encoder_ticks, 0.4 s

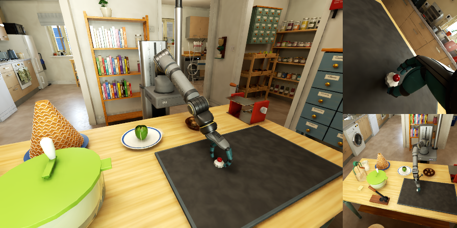R joints 24 70 32 60 -19 24 -25, 676 -16 39, 0 0 -100, 94 34 0, 47, tips 13 9 105, 18 70 106, 3 69 105. Torso joints 581. Base. Camera 1023 -360 433, -84 36 -41, 39 92 -1
2321,2848,2417,2725,1834,2317,1768,47,13,9,105,18,70,106,3,69,105,581,0,0,2048

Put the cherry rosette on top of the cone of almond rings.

2312,2873,2409,2709,1830,2306,1765,47,13,9,105,18,70,106,3,69,105,581,0,0,2048
